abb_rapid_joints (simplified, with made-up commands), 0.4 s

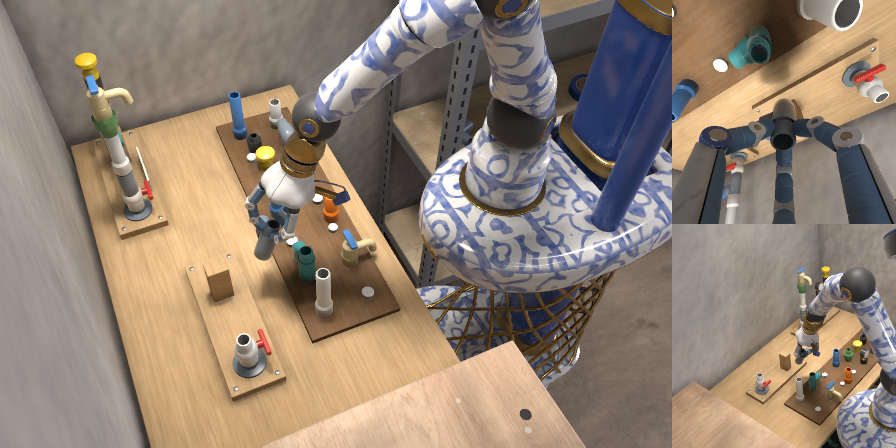R joints -27 20 -40 127 38 21 -73, 493 -67 179, 34 -5 -94, 82 49 28, 20, tips 0 -19 146, 16 9 145, -14 9 145. Torso joints 554. Base. Camera 681 648 1091, -25 -58 -78, -91 40 0
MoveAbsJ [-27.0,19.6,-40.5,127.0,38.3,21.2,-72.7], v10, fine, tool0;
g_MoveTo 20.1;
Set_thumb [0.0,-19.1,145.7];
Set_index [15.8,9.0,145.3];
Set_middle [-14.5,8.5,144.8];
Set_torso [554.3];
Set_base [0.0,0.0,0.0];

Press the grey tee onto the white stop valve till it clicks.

MoveAbsJ [-33.9,35.9,-44.4,97.2,32.6,51.8,-52.2], v300, fine, tool0;
g_MoveTo 5.2;
Set_thumb [0.0,-6.8,139.9];
Set_index [2.6,-1.3,137.5];
Set_middle [-1.7,1.4,138.0];
Set_base [0.1,0.0,0.0];
